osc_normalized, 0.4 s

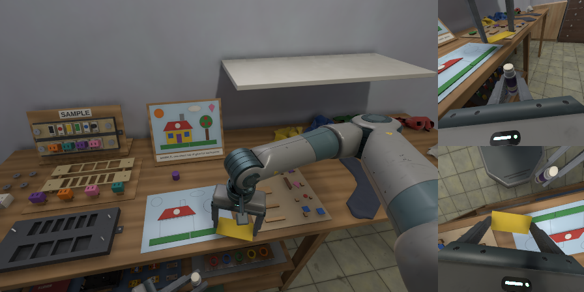R 415 -127 849, 1 1 -100, 40 92 1, 109. L 321 1 775, 42 -80 -42, -88 -47 0, 27. Base. Head -12 39. Camera 138 -18 1406, 76 -16 -63, -21 -98 0

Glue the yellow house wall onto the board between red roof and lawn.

[-0.375, 0.425, -0.009, 0.035, -0.021, -0.267, -0.58, 0.000, 0.002, 0.000, 0.000, 0.000, 0.000, 0.99, 0.000, 0.000, 0.000, 0.000, 0.000]
